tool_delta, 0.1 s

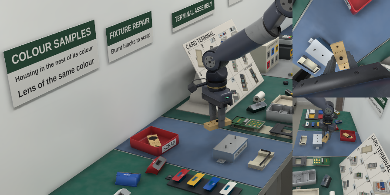R 191 707 1499, 0 100 0, -48 0 88, 35. Base. Camera 792, -3 37 93, 100 7 0

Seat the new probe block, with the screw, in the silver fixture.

R502455500501500462465 B500500500
